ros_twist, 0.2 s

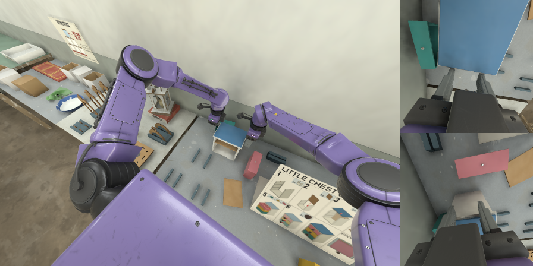R 565 34 178, 0 0 -100, -100 -9 0, 50. L 546 228 178, 1 0 -100, -100 -9 -1, 50. Base. Camera 112 40 773, 48 32 -82, 55 -83 0

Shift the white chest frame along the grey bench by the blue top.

right_twist: {linear: {x: -0.003, y: 0.025, z: 0.002}, angular: {x: 0.00, y: 0.00, z: 0.00}}
right_gripper: {position: 0.050}
left_twist: {linear: {x: 0.000, y: -0.022, z: 0.003}, angular: {x: 0.00, y: 0.00, z: 0.00}}
left_gripper: {position: 0.050}
cmd_vel: {linear: {x: 0.000, y: 0.000}, angular: {z: 0.00}}
